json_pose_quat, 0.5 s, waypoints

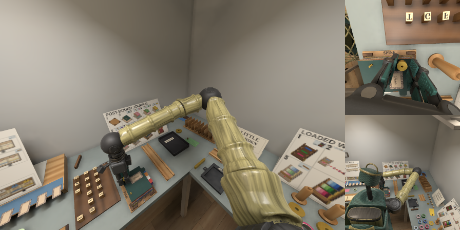R 546 0 77, 1 1 -100, 99 -15 1, 31. Base. Head -29 30. Camera 130 -45 633, 76 -42 -50, -49 -87 0
{"arm": {"position": [0.546, 0.000, 0.077], "rotation": [0.002, -0.759, -0.651, -0.008], "gripper": 0.031}, "base": [0.000, 0.000, 0.000], "head": [-0.507, 0.522]}

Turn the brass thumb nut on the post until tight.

{"arm": {"position": [0.545, 0.000, 0.077], "rotation": [0.002, -0.761, -0.649, -0.008], "gripper": 0.016}, "base": [0.000, 0.000, 0.001]}
